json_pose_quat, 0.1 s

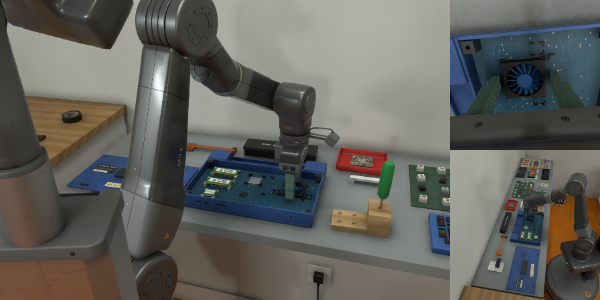R 400 -327 855, 0 0 -100, -94 34 0, 68. Base. Camera -486 -192 1438, 88 3 -47, 0 -100 -5
{"arm": {"position": [0.400, -0.327, 0.855], "rotation": [0.002, -0.577, 0.817, 0.001], "gripper": 0.068}, "base": [0.000, 0.000, 0.000]}

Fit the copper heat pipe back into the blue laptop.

{"arm": {"position": [0.401, -0.326, 0.880]}}
